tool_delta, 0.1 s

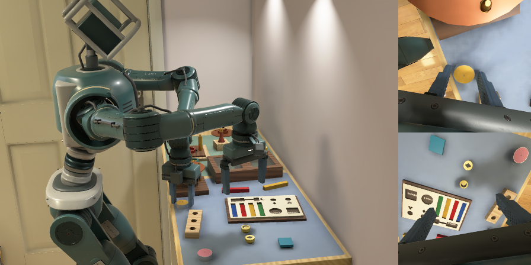R 105 587 1240, -1 100 1, -84 0 -54, 110. L -73 712 1394, 0 100 1, 93 0 -37, 48. Base. Camera 1594, -1 33 94, 100 3 0

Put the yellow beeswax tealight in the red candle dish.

R500500500500500500500 L500500500500500500499 B500500500
